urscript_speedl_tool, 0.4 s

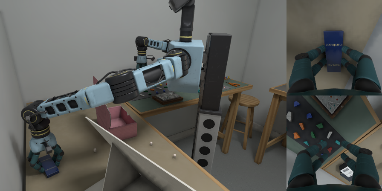R -6 340 1260, 0 100 1, -25 1 -97, 34, tips 19 -25 131, 19 25 131, -19 25 131, -19 -24 131. L -357 507 558, 0 100 0, -76 0 -64, 34, tips 18 24 130, 19 -27 131, -19 -26 131, -19 24 130. Base. Camera 521, 0 37 93, 100 -1 0

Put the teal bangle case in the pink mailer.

speedl(in_tool([-0.001, 0.001, 0.000, 0.00, 0.00, 0.00]), a=5) # right
rq_move(178) # right
set_thumb([0.000, 0.000, 0.000]) # right
set_index([0.000, 0.000, 0.000]) # right
set_middle([0.000, 0.000, 0.000]) # right
set_ring([0.000, 0.000, 0.000]) # right
speedl(in_tool([-0.001, 0.001, -0.125, 0.00, 0.00, 0.00]), a=5) # left
rq_move(211) # left
set_thumb([0.000, 0.000, 0.000]) # left
set_index([0.000, 0.000, 0.000]) # left
set_middle([0.000, 0.000, 0.000]) # left
set_ring([0.000, 0.000, 0.000]) # left
set_base([0.000, 0.000, 0.000])
